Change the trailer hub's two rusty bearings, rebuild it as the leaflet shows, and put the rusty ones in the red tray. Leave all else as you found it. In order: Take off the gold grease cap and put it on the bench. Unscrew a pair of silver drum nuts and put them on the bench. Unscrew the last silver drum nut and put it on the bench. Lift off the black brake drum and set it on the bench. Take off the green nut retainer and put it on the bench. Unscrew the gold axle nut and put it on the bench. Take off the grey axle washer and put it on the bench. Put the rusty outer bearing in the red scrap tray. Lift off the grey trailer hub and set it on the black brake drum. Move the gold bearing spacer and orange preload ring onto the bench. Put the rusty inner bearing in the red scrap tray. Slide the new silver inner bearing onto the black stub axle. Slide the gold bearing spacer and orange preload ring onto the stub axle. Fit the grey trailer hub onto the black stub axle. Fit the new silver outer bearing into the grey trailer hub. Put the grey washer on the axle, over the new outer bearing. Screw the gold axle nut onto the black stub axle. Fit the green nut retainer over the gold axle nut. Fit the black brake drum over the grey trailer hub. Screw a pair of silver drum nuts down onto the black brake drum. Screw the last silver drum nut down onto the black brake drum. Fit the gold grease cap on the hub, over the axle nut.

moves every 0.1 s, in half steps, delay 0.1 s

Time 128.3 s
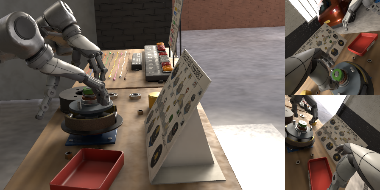C517 R453572457500600500587500549104t506470624i524631622m507632623r488632619e361514391 L454573528500600500414500551053t513484634i525414635m507414635r489457572e418556623

L499518501t502490500i500511500m500510500
Lt502490500i500511500m500510500
Lt500498500i500501500m500501500r500500499
Lt500493499i500501499m500501499r500500497
Lt501487497i499503499m499503498
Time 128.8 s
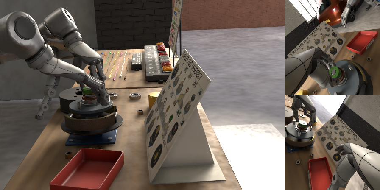C517 R453572457500600500587500549104t506470624i524631622m507632623r488632619e361514391 L454578528500600500414500551036t514476634i526424636m507424636r489457572e418559624

Lt501488497m499505498r500500497
Lt501487497i499508499m500508498r500500497
Lt501487497r500500497
Lt500487497r500500497
Lt500487497r500499497
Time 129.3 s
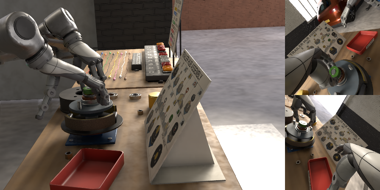C517 R453572457500600500587500549104t506470624i524631622m507632623r488632619e361514391 L454578528500600500414500551035t515474634i525423635m507423635r489456567e418559624

Lt500487497r500499497
Rt500502501i499497502m499492502r500498501 Lt500487497r500499497
Rt501508505i496492507m498466502r499475506 Lt500487497r500499497
Rt502515507i494485510m499429482r499433495 Lt500487497
Rt502517508i493484510m500429463r500420468 Lt500487497r500499498
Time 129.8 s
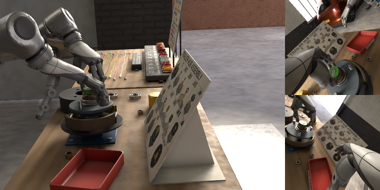C517 R453572457500600500587500549104t507472625i523629625m506620626r488626622e361514391 L454578528500600500414500551035t514475634i525424635m507424635r489455562e418559624

Rt502513505m501453457r501441451 Lt500487497r500499499
Rt501507503r502476461 Lt500487497
Lt500487497
Rm500499496r501499493 Lt500487497
Rt500502501i500498501r500500495 Lt500487497
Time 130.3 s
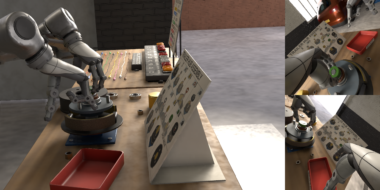C517 R453572457500600500587500549073t509490633i516611635m506547582r489544577e361514391 L454578528500600500414500551035t514475634i525424635m507424635r489454560e418559624

R499498501500498500500t501505501i500495501m500500499r500500496 L497494503t500487497
Rt501508501i500491501 L497486503t500487497
Rt502510500i500490500 L497468500t500487497
Ri500490500 L499450501t500487497
Ri500490500 L499442504t500487497
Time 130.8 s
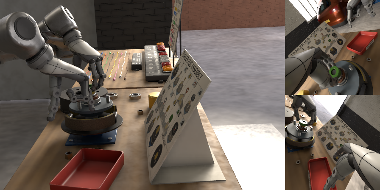C517 R453572457500600500587500550061t510498635i516602636m506547580r489544572e361514391 L454575528500600500414500551035t514475634i525424635m507424635r489454560e418557623

Rt501503499i500490500 L503448514t500487497
Rt501506500i500489500 L517466541t500487497m500506498
R497496509t502509500i500489500 L532486571t500487497
R498496528500506500500t502510500i500494500 L544508596t500487497
R497494555499514499500t502511500i500495500 L550522610500500500500t500487497
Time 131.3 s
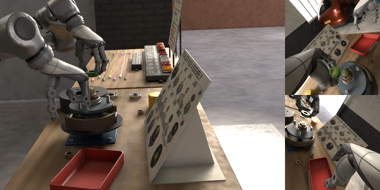C517 R453572457500600501587500550043t511507634i516586636m506547580r489544571e361514391 L457565535500600500414500551035t514475634i525424635m507424635r489454560e416552628

R498492586499532499500t502511500i500496499 L551536615t500487497
R499488609500548500500t499500500e572460563 L551544612t500487497
R499488623500558500500t500504500i501490499m500500498r500500498e587450588 L548554606t500487497
R499486626500562500500t500498500i499500500m501500500r501500500e593446611 L548560603t500487497
R499488626500562500500t500504500m500500501r500500501e591446628 L545568598t500487497
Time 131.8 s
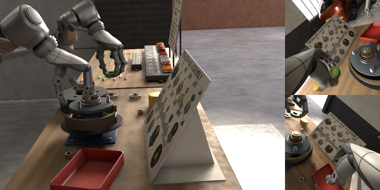C517 R453570479500600500598501521030t513517634i517578635m506547580r489544571e374507403 L470575562499600500414500551035t514475634i525424635m507424635r489454560e406559645

R499486626501562499500i499502500m500500501r500500501e584446646 L542574592t500487497
R499488626500562497500t501510499i501492499m500500498r500500498e573450661 L536586584t500487497
R497488622499560499500t500502500i500501500m499500500r500500499e561458668 L532594571t500487497
R497490610500552500500m500500501e544470654 L524596553t500487497
R497490593500540500500r500500501 L516588535t500487497
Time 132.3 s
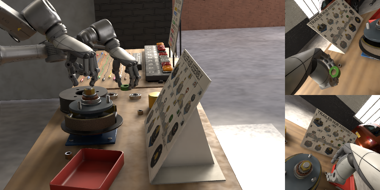C517 R454568511500600500594500467020t514524634i517574635m507547579r489544570e394493440 L481596585499600499414499551035t514475634i525424635m507424635r489454560e396570655

R497492567500524500500t500499500r500500501 L506572517501500499500t500487497
R497492544500512500500 L502554504t500487497
R499496521 L499538499t500487497e494518500
R497498506 L497530497t500490498i499505499m500505499
L499514499t500497500i500502500m500502500
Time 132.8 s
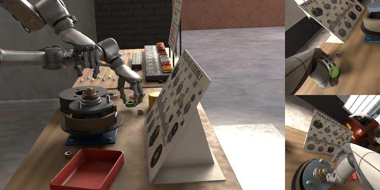C517 R454566528500600500585500448025t514522634i516580635m507547580r489544571e398491461 L484614590499600500414499551035t514475634i525424635m507424635r489454560e393578656

L497504497500498500500t500501500i500499500m500499500
L499498499
Li500499500m500499500
Lt500501500i500499500m500499500
Lt500503500i500497500m500497500
Lt499507500i500493500m500493500r500501503
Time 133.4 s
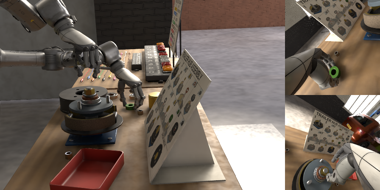C517 R454566528500600500585500448025t514522634i516580635m507547580r489544571e398491461 L484616591499600500414500550038t514477634i526422636m507422635r489454560e393579656

Lt499507500i500492500m500493500r500502506
L498496496r500503507
R498498496 L497496494r500502507
Lr500501505
hold
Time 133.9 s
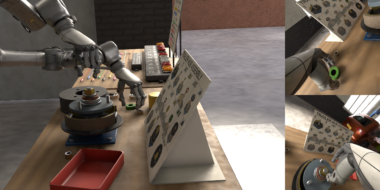C517 R454566528500600500585500448025t514522634i516580635m507547580r489544571e398491461 L484616590499600500414500550054t513484634i526414636m507415635r489457567e393579656

Lr500500502
hold
R499508499 L499488499
R497524497 L499468499
R497538497 L499448499
R497544497 L497436497
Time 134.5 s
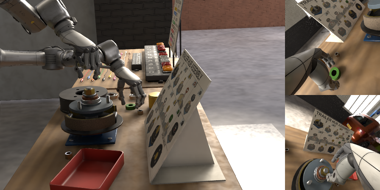C517 R454569528500600500585500448025t514522634i516580635m507547580r489544571e399492461 L484614590499600500414500550054t513485634i526414636m507414635r489457571e393578656

R499542499t501503500i500498500 L497440497
R499538499t501507500i500494500 L497450497
R499524499501498499500t502510500i500491500e509510505 L499470499
R497512497t500502500i500499500 L499484499
Rt500509498i501491498m500500498r500500498
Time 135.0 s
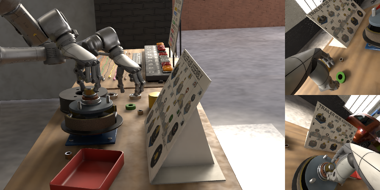C517 R454579528500600500586500448017t515528634i516575635m507547580r489544571e402496462 L484601590500600500414500550054t513485634i526414636m507414635r489457571e395572656

R497498497500500500500t501519494i502483495m500500496r500500497
Rt503528491i504474491r500500497
Rt502526491m500500497r500500497
Rt503527491m500500497r500500497
Rt502526491m500500497r500500497
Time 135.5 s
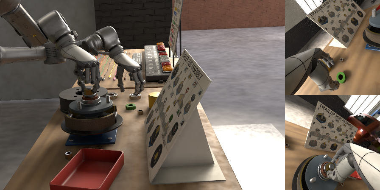C517 R454579528500600500586500449012t515531634i517571634m507547576r489544568e402495462 L484601590499600500414500550054t513485634i526414636m507414635r489457571e395571656

Rt502526491m500500497r500500497
Rt502526491m500500497r500501497
Rt502526491m500500497r500501497
R499498499500474500500t503526491m500500497r500501497
R499498499500430500500t503526491m500500497r500501498
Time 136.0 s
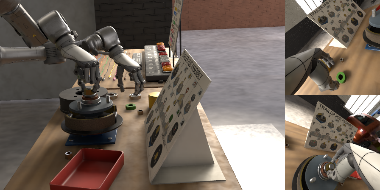C517 R454579528500600500586500449012t515531634i518571634m507547572r489544563e402495462 L484601590499600500414500550054t513485634i526414636m507414635r489457571e395571656

R500498497500396500500t502526491m500501497e499532391
R498498496503382500500t503526491r500502499
R497498497503380500500t503526491m500501499e491546390
R497498497503380500500t502526491
R499498499503386500500t503526491 L497498500
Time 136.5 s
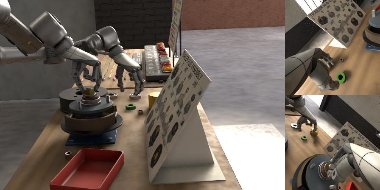C517 R454579528499600499596501528012t515531634i518571634m507548568r489547560e401503439 L484601590499600500414500550054t513485634i526414636m507414635r489457571e395571656

R499498499503398500500t503526491
R501498499503408500500t503526491e519554474
R500498500501408501500t503526491e545604476
R499498499501402501500t503526491e561636491
R499498499503418503500t503526491
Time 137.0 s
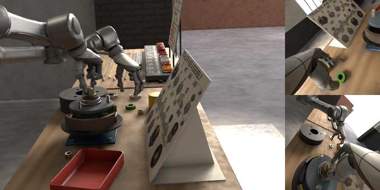C517 R454579527501600499538501592012t515531634i518571634m507548568r489547560e403516427 L484601590500600500414500550054t513485634i526414636m507414635r489457571e395571656

R497498500503454503500t503526491
Rt503526491
Rt503526491
R497498500500500500500t503526491
Rt503526491
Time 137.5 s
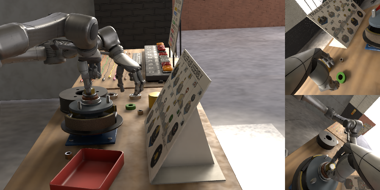C517 R454579527500600500502500600012t515531634i518571634m507548568r489547560e409529428 L484601590499600500414500550054t513485634i526414636m507414635r489457571e395571656

Rt503526491
Rt501514496i501488496
Rt500501500i500499500
R499498499500498500500t500499500i500501500
hold
R499498499500518500500t500500499i500501500
R499498499500556500500t500499500e476452488
R497498497500586500500t499496500i500505500m500500501
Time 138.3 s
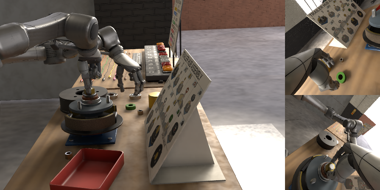C517 R454579528500600500505500600016t515528634i518573635m507548568r489547560e409529428 L484601590499600500414499550054t513485634i526414636m507414635r489457571e395571656

R494496497501596499500t499493500i500507500m500499506r500498505
R493498499501596499500t499494500i499508500
R496500499500600497500t500497500i499504500m500500506r500499506
R499502499499610499500i499500500m500500506r500499506
R499498499500616497500m500500506r500499505
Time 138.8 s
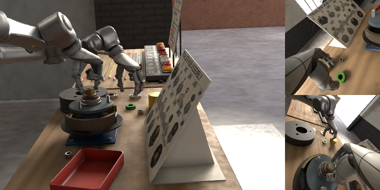C517 R453579527499600500576501565026t514522634i517581635m507547574r489545565e402513428 L484601590499600500414499550054t513485634i526414636m507414635r489457571e395571656

R497498500500618497500i500501500r500499504
R497498500499620499500t501504501i500499501r500499502
R497498500497620500500t501507501i500495501e519466623
R497498500496590499500t502510500i500491500
R496498499496546499500t501505500i500489500
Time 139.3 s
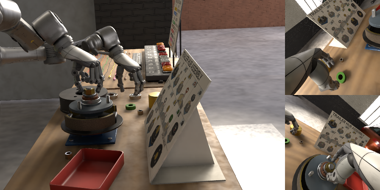C517 R454579527499600502595502468022t514525635i516580636m507547580r489543571e407506450 L484601590499600500414499550054t513485634i526414636m507414635r489457571e395571656

Rt500501500i499494500
R500498494499504499500t500501500i500499500
R500498497499474499500t501507498i501495498m500500499r500500499
R499498499500428500500t501514496i501491497m500500496r500500497e495518432
R497500497500394500500t502516495i502487496
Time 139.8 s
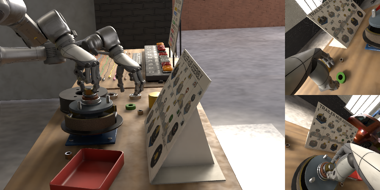C517 R454579527500600500589500454015t515528635i516572635m507547580r489543571e407504455 L484601590499600500414500550054t513485634i526414636m507414635r489457571e395571656

R497498494500382500500t501514496m500500497r500500497
R497498494501380501500t501514496i502486496m500500497r500500497e483546396
R497498497503378500500t501514497m500500497r500500497
R497496497503386500500t501513497i502487497m500500497r500500497
R498496496503396500500t501513497m500500497r500501497
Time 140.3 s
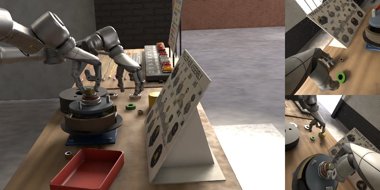C517 R454579527499600498587501550013t515531634i516572635m507548574r489543566e404513431 L484601590499600500414500550054t513485634i526414636m507414635r489457571e395571656

R500498497503402500500t501513497m500500497r500501497e514552480
R499498499503398500500t501512497i502485496m500500497r500501497e538596492
R497498497503398503500t500510498i501488497
R497498497503428503500t500504499i500496499m500500501r500500501
R496498499501466501500t500499500i500501500
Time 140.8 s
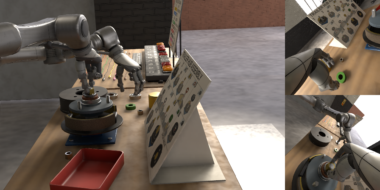C517 R454579527501600499516501599013t515531634i517573635m507548570r489545562e408529426 L484601590499600500414500550054t513485634i526414636m507414635r489457571e395571656

hold
R497498497500502500500t500499500i501501500
R499498499500536500500
R499498499500574500500t500497500i501502500e471444484
R496496499500596500500t499493500i500506500m500500503r500499502
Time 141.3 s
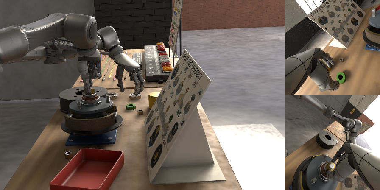C517 R454579527500600500510500600015t515530634i517575635m507548571r489544563e409530427 L484601590499600500414499550054t513485634i526414636m507414635r489457571e395571656

R494496497501600499500i499505500m500499505r500499505
R494498500501600499500m500500506r500499506
R497500500501608499500i499500500m499500505r500500505
R499498501501616499500i500499500m499500504e516466565
R499496501500618497500i500499500r500500502
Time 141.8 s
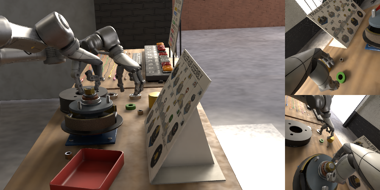C517 R453579527498600500583501556025t514523634i516580635m507547577r489543569e404517428 L484601590499600500414499550054t513485634i526414636m507414635r489457571e395571656

R497496503497620497500t501503500i500497500
R499498501497620497500t501505500i500494500e521462620
R497498500497606497500t501505500i500491500
R496496499497564497500t501505500i500495500
R497498497497526500500t500499500i500494500
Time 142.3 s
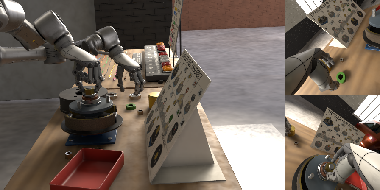C517 R454579527500600501591501459018t515526634i517575636m506547580r489543571e409508452 L484601590499600500414500550054t513485634i526414636m507414635r489457571e395571656

Rt500503499i500496499
R499498499500488500500t501508498i501491498m500500498r500501498
R497498500500444500500t501515496i501488496m500500496r500500497
R499498499500404500500t501514496i501488496r500500497e489526410
R497498497500386500500t501514497i502486496m500500497r500500497
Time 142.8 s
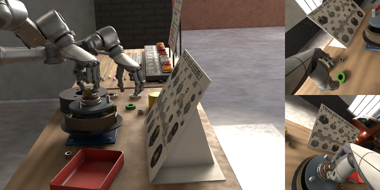C517 R454579527499600500593501462014t515529634i517571635m506547578r489544570e409508451 L484601590499600500414500550054t513485634i526414636m507414635r489457571e395571656

R497496497501382499500t501513497m500500497r500500497
R497496497503380500500t500513497m500500497r500500497e482544406
R497496497503382500500t500513497m500500497r500500497
R497496497503390500500t500512497i502485496m500500497r500501497
R497498497504398501500t500512497i502485496m500500497r500501497
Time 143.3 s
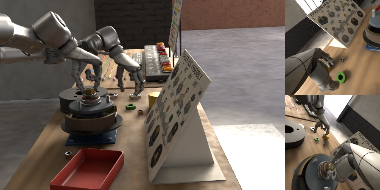C517 R454579527500600498580501560013t515530634i516572635m507547573r489544565e404517428 L484601590499600500414500550054t513485634i526414636m507414635r489457571e395571656

R499498499503400503500t500511497m500500497r500501497e525574491
R497496497501396501500t500511497i502486496e546604513
R497496497503416503500t500505499i501493499m500501500r500501500
R496498499503456503500t500501500i501500500m500500502r500500502
Rt500499500i500501500
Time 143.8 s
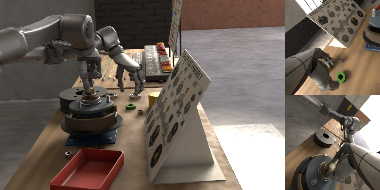C517 R454579527501600500506500600013t515530634i516572635m507547569r489545561e410533427 L484601590499600500414499550054t513485634i526414636m507414635r489457571e395571656

Rr500499501
Rt500499500i500500499
Rt500498500i500501500
R497498497t499495500i500505500m500500501r500500501
Rt499494500i500505500m500500505r500499504
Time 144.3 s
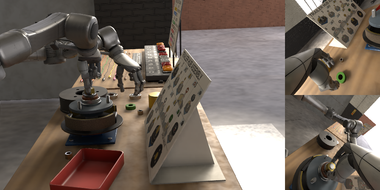C517 R454579527500600500501500600016t515529634i516575635m507547571r489544563e411534427 L484601590499600500414499550054t513485634i526414636m507414635r489457571e395571656

Rm500500506r500499506
Ri500501500m500500506r500499506
Rm500500504
Rr500500502
Rm500500502
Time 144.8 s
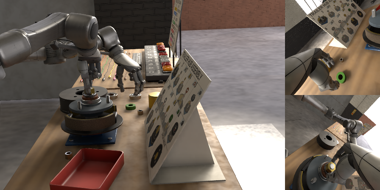C517 R454579527500600500501500600024t514523634i516580636m507547579r489543570e410534427 L484601590499600500414499550054t513485634i526414636m507414635r489457571e395571656

Rr500500501
R496498499500508500500
R499498499499546499500
R499498499499584499500
R496496499501602499500
R493496499501606499500
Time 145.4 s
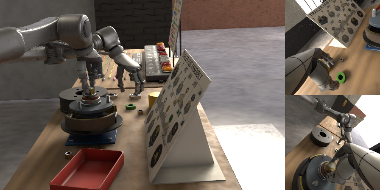C517 R454579527499600499530501595024t514523634i516580636m507546580r489543571e407529425 L484601590499600500414499550054t513485634i526414636m507414635r489457571e395571656

R496498499501610499500
R497498500500616497500
R499498501500618497500
R499498501500618497500i500499500e526464594
R499498501499618499500t501503501i500495500
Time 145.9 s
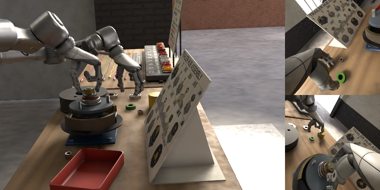C517 R453578527499600500596501528024t514523634i516580636m507546580r489543571e408520432 L484601590499600500414499550054t513485634i526414636m507414635r489457571e395571656

R497498500497618497500t501507501i500492500
R499498499496586499500t502509500i500494500e514478590
R497498497496542499500t501505500i500494500
R498496496497514500500i500498499
R498496496499502499500t501506498i501493498m500501499r500501499
